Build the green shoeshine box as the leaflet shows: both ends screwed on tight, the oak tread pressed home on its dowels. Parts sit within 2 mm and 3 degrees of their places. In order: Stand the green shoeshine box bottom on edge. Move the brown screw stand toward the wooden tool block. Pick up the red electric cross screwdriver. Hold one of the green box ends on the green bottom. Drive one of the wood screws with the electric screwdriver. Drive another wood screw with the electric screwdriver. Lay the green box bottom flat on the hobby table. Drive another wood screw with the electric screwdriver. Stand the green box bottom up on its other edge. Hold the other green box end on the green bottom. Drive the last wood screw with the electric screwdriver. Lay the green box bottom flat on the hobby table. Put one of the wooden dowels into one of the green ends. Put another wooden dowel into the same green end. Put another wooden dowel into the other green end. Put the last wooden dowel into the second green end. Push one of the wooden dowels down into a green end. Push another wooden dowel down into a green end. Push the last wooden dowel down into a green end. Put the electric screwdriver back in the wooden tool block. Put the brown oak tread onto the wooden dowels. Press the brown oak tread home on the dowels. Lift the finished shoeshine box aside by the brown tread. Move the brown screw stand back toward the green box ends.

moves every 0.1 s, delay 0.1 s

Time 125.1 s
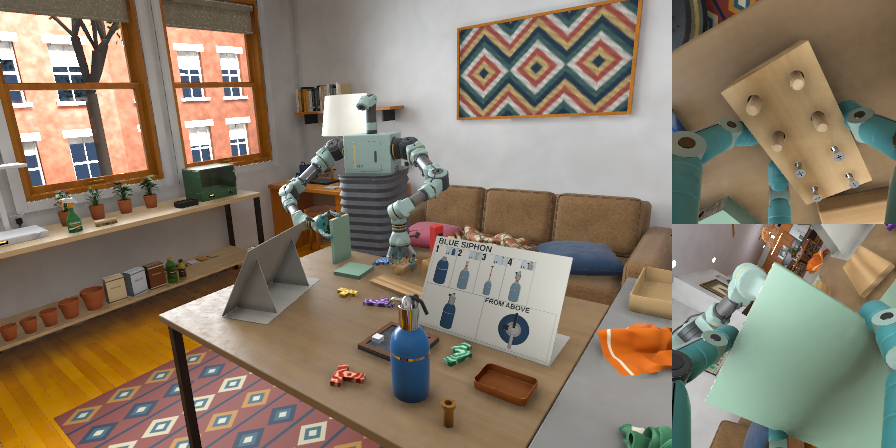C515 R494635743580497439502600498118t500451650i569531648m431532647e427613839 L560670698501600500580499440053t500554646i520484643m482484643e609589737

Rt501514498
Rt501514498
Rt501514498
Rt501514498
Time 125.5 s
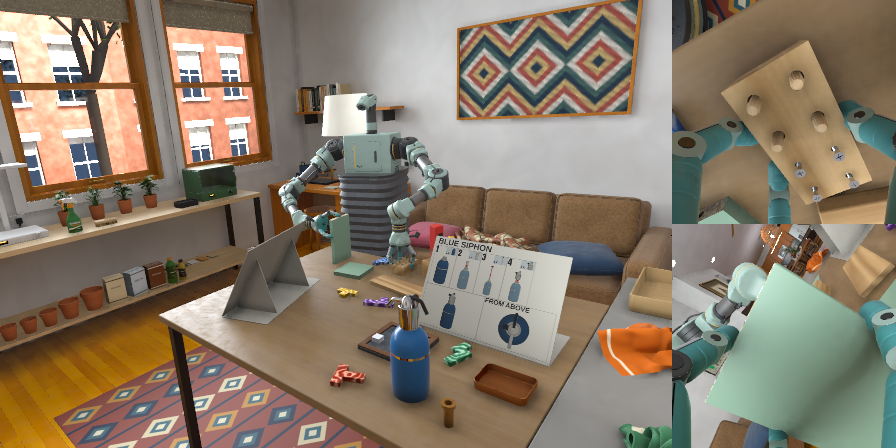C515 R494635743580497439502600498118t500451650i569532648m431533647e427613839 L560670698501600500580499440053t500554646i520484643m482484643e609589737

Rt501514498
Rt501514498
Rt501512499i421479487m576477489 L499503498t500477497i499510498m502512498
Rt501506499i458486503m537485504 Lt500490499i499504499m501504499
